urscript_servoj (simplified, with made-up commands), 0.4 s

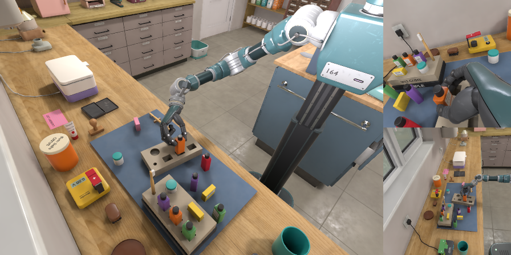R joints -15 43 18 92 98 -47 4, 476 -360 112, 26 78 -57, 95 -33 -1, 29, tips 15 24 124, 24 67 126, 6 67 125, -10 42 56, -22 42 51. Torso joints 857. Camera 880 -25 696, -59 -41 -70, -61 79 6
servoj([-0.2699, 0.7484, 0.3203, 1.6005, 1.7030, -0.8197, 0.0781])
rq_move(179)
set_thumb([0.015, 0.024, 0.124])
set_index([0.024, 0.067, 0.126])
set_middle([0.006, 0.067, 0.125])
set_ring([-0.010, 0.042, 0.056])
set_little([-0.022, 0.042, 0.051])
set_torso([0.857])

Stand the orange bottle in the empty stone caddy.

servoj([-0.2627, 0.7353, 0.3130, 1.5827, 1.7048, -0.8191, 0.0553])
rq_move(218)
set_thumb([0.017, 0.038, 0.121])
set_index([0.023, 0.058, 0.124])
set_middle([0.006, 0.061, 0.123])
set_ring([-0.011, 0.042, 0.056])
